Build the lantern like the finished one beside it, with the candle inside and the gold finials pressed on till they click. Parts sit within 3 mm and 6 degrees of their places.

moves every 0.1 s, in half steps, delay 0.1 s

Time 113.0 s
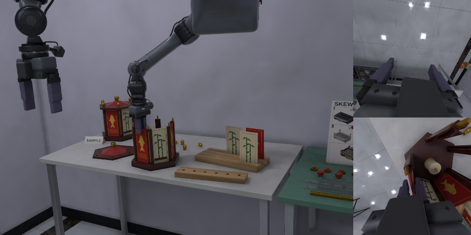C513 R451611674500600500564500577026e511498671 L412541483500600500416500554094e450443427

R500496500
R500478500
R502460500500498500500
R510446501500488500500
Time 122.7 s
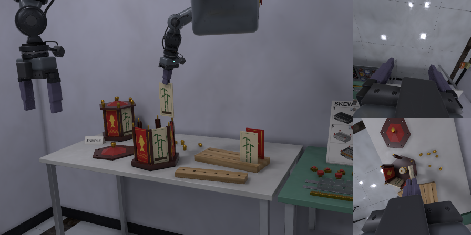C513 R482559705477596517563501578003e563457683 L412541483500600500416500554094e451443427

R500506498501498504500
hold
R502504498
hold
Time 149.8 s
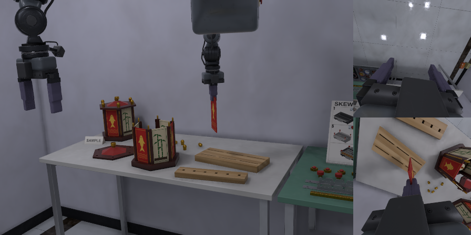C513 R533576684500600504400500491003e570441679 L412541483500600500416500554094e450443427

R408460531502538498500e492534511
R408460531502538498500
R408460531502540498500
R408462531502540498500
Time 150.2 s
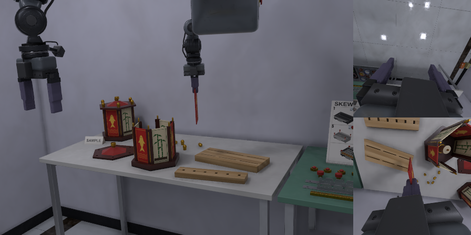C513 R512566690502600505402501521003e565450682 L412541483500600500416500554094e450443427

R408464531502540498500
R406466530502540498500
R404470532502542498500
R408474531502540498500
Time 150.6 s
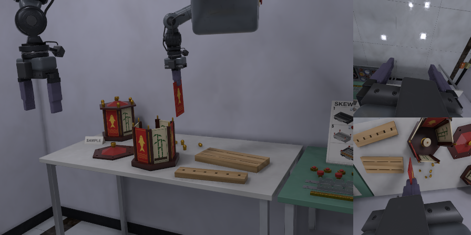C513 R491558697505600505414501551003e552463685 L412541483500600500416500554094e450443427

R432482522502530498500e437538505
R455490514502522500500e453508503
R462492512502518500500e459492502
R464494513502516498500e453490501
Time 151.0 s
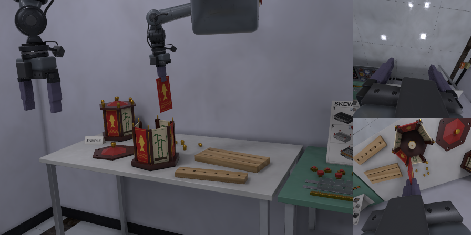C513 R477555702506600505427501569003e540468686 L412541483500600500416500554094e450443427

R462492512502516500500e458492500
R445496518502526500500e434496496
R421500527502542498500e399498487
R417512526502544498500e390498479
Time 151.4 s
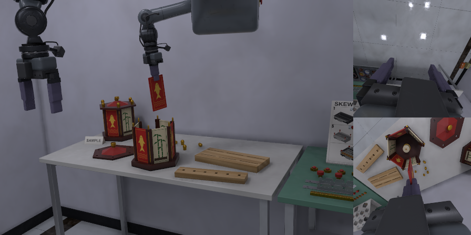C513 R466554706508600505441501581003e524466684 L412541483500600500416500554094e450443427

R435530518502538498500e405504474
R460536512502526500500e434504480
R483532508500510500500e466502487
R497520504e489500494
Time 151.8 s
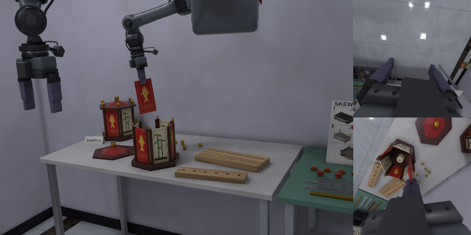C513 R453560709510599503463501593003e508467679 L412541483500600500416500554094e450443427

R500508500
hold
hold
hold
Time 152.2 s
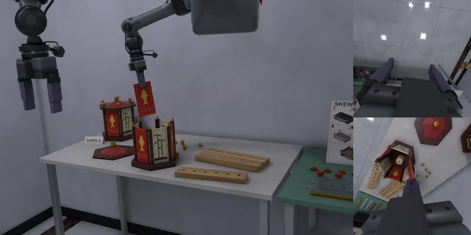C513 R453562709510599503463501593003e508467679 L412541483500600500416500554094e450443427

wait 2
R502496502502502500500
R503496505502504500500
R502504502e498494500
R502514500e494496499
R500524500e492504497
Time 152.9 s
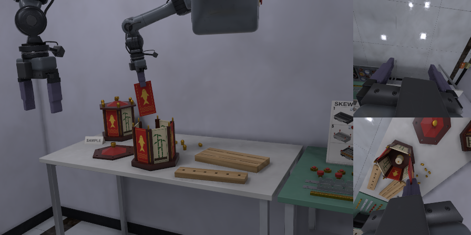C513 R454562710510599504465500593003e508466679 L412541483500600500416500554094e450443427

R500530500
R500526500
R500518500
R498508500
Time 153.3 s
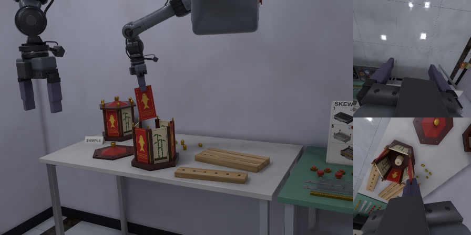C513 R454568710510599504464500593003e507468678 L412541483500600500416500554094e450443427

R496504497
R504506501497500506500
R512508504496500512500
R519510507496500512500
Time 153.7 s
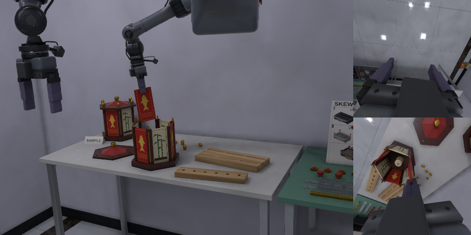C513 R454569710507600503464500593003e510469680 L412541482500600500416500554094e450443427

R515512506496500512500
R510516503497500508500
R506516503
R500510500
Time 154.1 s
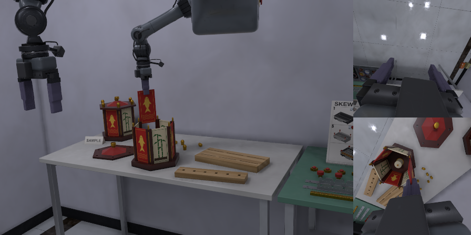C513 R457572711501600500464500593003e515470682 L412541483500600500416500554094e450443427

hold
hold
hold
R500518500
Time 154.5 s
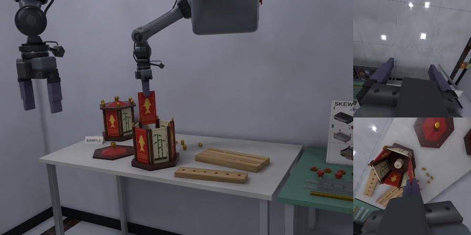C513 R457573711501600500464500593003e515470682 L412541483500600500416500554094e450443427

R500538500
R502558500
R500572502
R500580500
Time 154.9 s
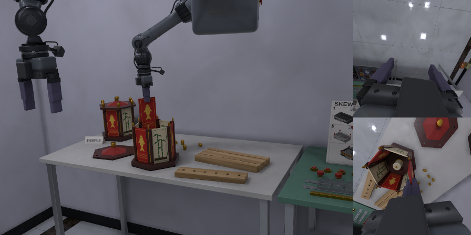C513 R457585711501600500464500593003e511477679 L412541483500600500416500554094e450443427

R500580500
R500578500
R500574500
R498558500
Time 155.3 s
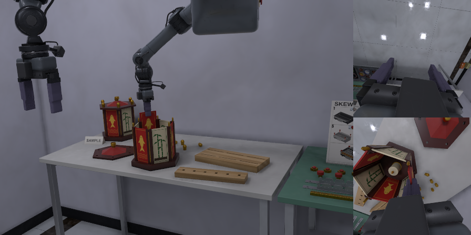C513 R457603711501600500464500593003e503489672 L412541483500600500416500554094e450443427

R500542500
R500530502
R500520500
R498510500
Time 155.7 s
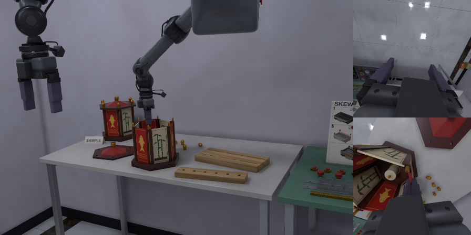C513 R457610711501600500464500593003e499496666 L412541482500600500416500554094e450443427

hold
hold
hold
R502502500500502500500
R500502500500502500540
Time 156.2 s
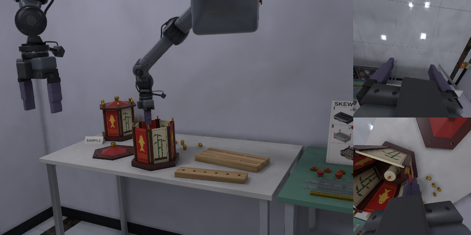C513 R457611711501600500465500594003e498497665 L412541483500600500416500554094e450443427

R500502500500500500540
R500502500500500500540
R500502500500500500540
R500500498502500500535
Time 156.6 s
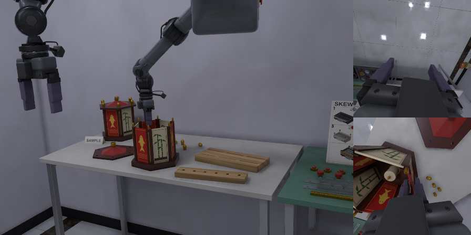C513 R457611711501600500465501594032e498497665 L412541483500600500416500554094e450443427

hold
R500498502500500500500
hold
R500500500
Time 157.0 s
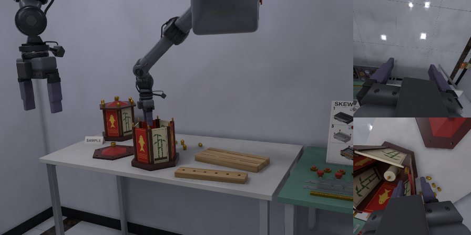C513 R457611711501600500465500594052e498497665 L412541483500600500416500554094e450443427

hold
R502490500
R500470500
R493450505499506504500
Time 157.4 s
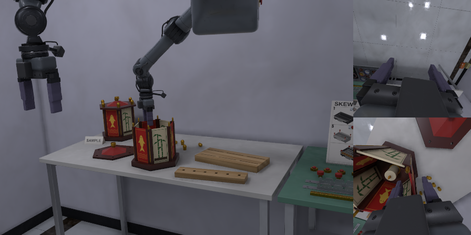C513 R457608711501600500465500594052e501493669 L412541482500600500416500554094e450443427

R483438506497518510500e536446542
R466440509495536519500
R445454518496552530500
R432466524497562534500
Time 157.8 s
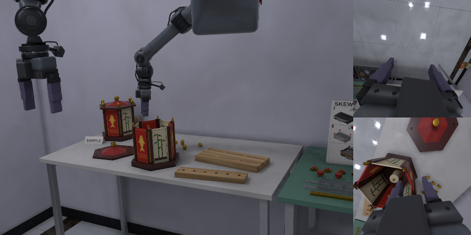C513 R449595714486599500491499600052e510485676 L412541483500600500416500554094e451443427

R427472529501564536500
R426476533507564537500
R430482536511566536500
R435490531513562532500
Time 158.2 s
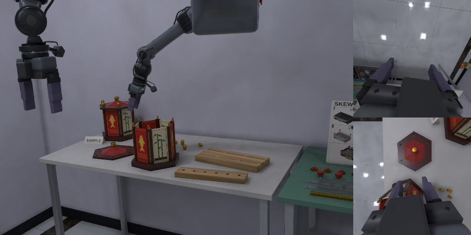C513 R433590721463591517540500592052e515487678 L412541483500600500416500554094e451443427

R445500526516554527500
R463510521515542520500
R482518511510524512500e482518487
R493516505505510505500
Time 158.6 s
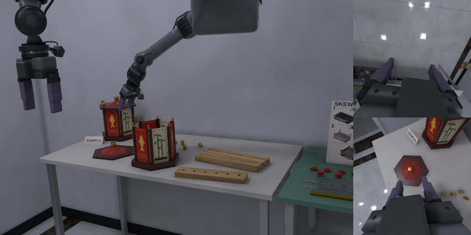C513 R425592725458583538567500574052e512492675 L412541482500600500416500554094e450443427

hold
hold
hold
B499497503
B495487510
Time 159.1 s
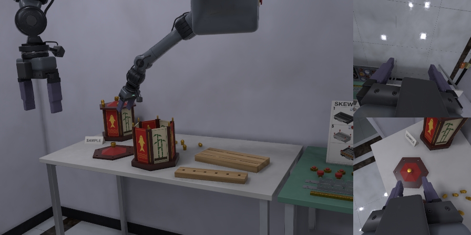C513 R424592726458582539568500574052e511493675 L412541482500600500416500554094e451443428

B490474520
B486462529
B483452536
B481446540
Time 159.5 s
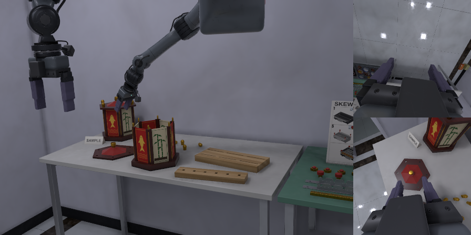C513 R419592729455582536562500578052e509493686 L423541485500600500412500548094e469443435

B481445542
B482447541
B484453536
B486462529
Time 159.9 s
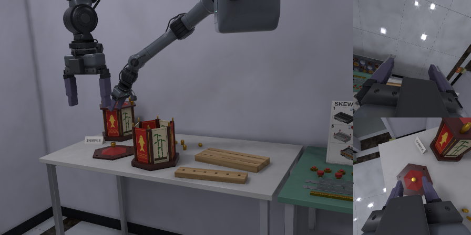C513 R409592734451582530552500585052e503493703 L444541494500600500407500537094e495443449

B490473520
B495486511
hold
R499502496
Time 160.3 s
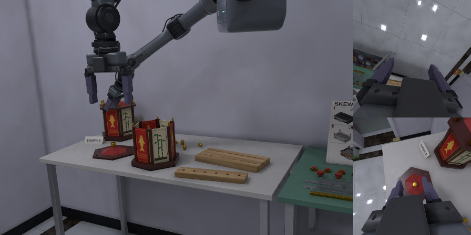C513 R404592737450582527547500588052e501493708 L452541498500600500405500531094e504443454

hold
hold
hold
hold
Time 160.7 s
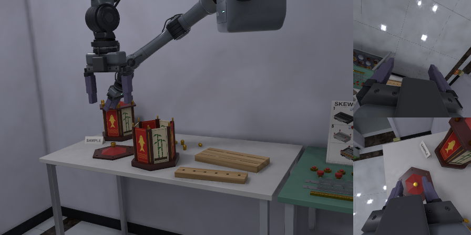C513 R404592736450582527547500588052e501493708 L452541497500600500405500532094e503443454

hold
R500508500e500508500 L500508500e500508500
R500520500e500520500 L500520500e500520500
R500532500e500530500 L500530500e500530500
R500540500e500540500 L500538500e500538500
